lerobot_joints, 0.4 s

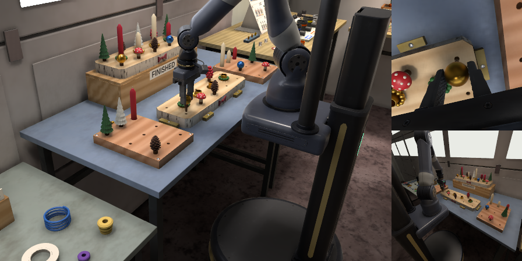R joints -35 30 106 0 44 36, 360 208 101, -1 -1 -100, 2 100 -1, 35. Torso joints 522. Base. Camera -281 1282 680, 42 -76 -49, -86 -50 4
{"j1.pos": -34.6, "j2.pos": 29.8, "j3.pos": 106.3, "j4.pos": 0.0, "j5.pos": 44.3, "j6.pos": 35.7, "grip.pos": 31, "t1.pos": 521.9, "forward.pos": 0.0, "left.pos": 0.0, "turn_left.pos": 0.0}

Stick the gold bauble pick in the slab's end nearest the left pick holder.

{"j1.pos": -34.5, "j2.pos": 31.7, "j3.pos": 107.2, "j4.pos": -0.1, "j5.pos": 41.0, "j6.pos": 35.7, "grip.pos": 28, "t1.pos": 521.9, "forward.pos": 0.0, "left.pos": -0.1, "turn_left.pos": 0.0}
